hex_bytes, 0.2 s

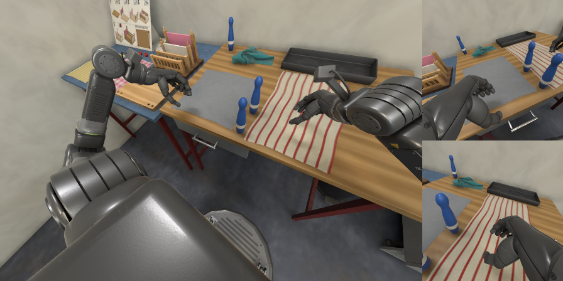R 227 360 305, -39 89 23, 53 1 85, 48, tips 16 20 124, 21 81 125, 4 85 125, -12 87 122, -28 89 109. L -143 331 399, 38 89 -24, -54 0 -84, 48, tips 16 -20 124, 21 -81 126, 4 -85 125, -12 -87 122, -27 -89 109. Base. Head 40 49. Camera 1238, -10 84 54, 99 11 0

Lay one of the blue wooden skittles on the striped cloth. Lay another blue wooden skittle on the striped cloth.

8858387EA8159897975548027D17FE8008008008007F07FD80080080080080D7FE8E67BE8628259927B357080080080080080680E800800800800800800800800800800800800800800
